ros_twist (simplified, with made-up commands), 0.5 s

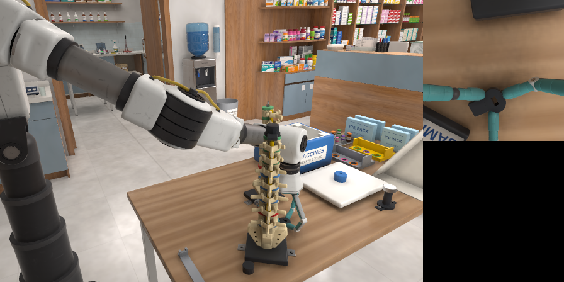R 653 -335 -13, 0 0 -100, 79 -61 0, 28, tips 0 -20 167, 18 10 167, -17 10 167. Base. Camera 111 -860 566, 46 81 -36, 87 -50 -3

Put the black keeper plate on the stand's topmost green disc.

twist: {linear: {x: -0.001, y: 0.000, z: 0.159}, angular: {x: 0.00, y: 0.00, z: 0.00}}
gripper: {position: 0.013}
thumb: {thumb_x: 0.000, thumb_y: 0.000, thumb_z: 0.000}
index: {index_x: 0.000, index_y: 0.000, index_z: 0.000}
middle: {middle_x: 0.000, middle_y: 0.000, middle_z: 0.000}
cmd_vel: {linear: {x: 0.000, y: 0.000}, angular: {z: 0.000}}
